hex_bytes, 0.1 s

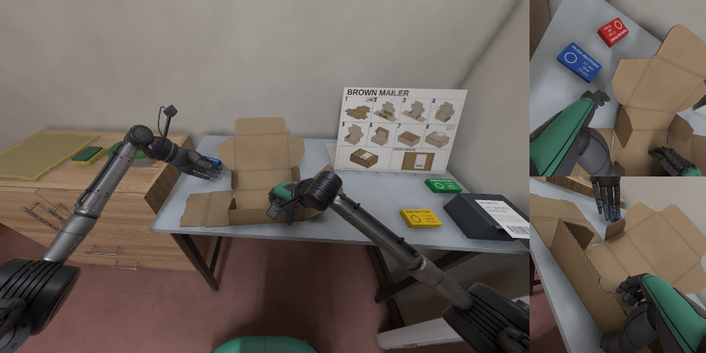R 52 453 322, 0 100 2, -47 -2 88, 70, tips 15 6 124, 22 96 125, 3 86 124, -13 86 121, -27 86 110. L -145 372 421, 89 38 -25, 10 -70 -71, 96, tips 15 36 107, 21 -130 107, 4 -131 108, -13 -130 104, -30 -123 85. Base. Head 0 34. Camera 468, 0 69 73, 100 0 0

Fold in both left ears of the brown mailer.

8008008008008008006DA8008008008008008008008008008008008008008008008157E285779E87578E007800800800800800800800800800800800800800800800800800800800800
